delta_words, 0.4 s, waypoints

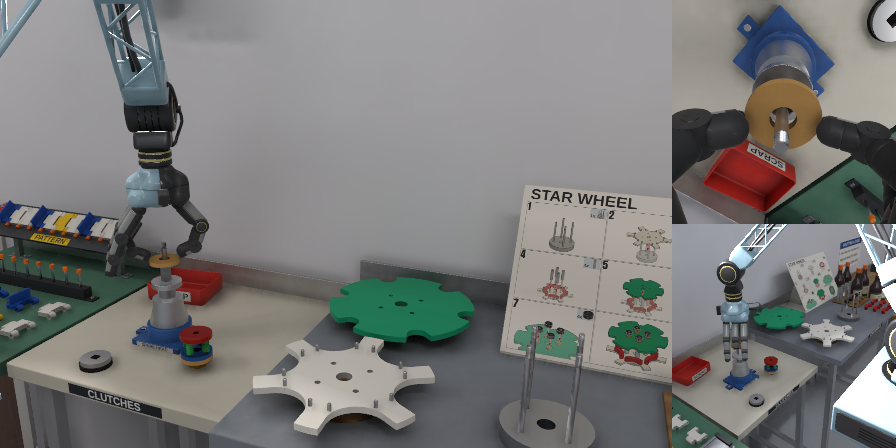R -326 419 1147, 1 100 -1, -95 1 -31, 47, tips 0 -37 160, 30 96 176, 0 33 161, -30 96 176. Base. Camera 595, 0 29 96, 100 -1 0

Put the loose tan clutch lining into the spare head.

R down 28 tipaway 0 close 15t500506498i500500500m500490497r500500500 B500500500
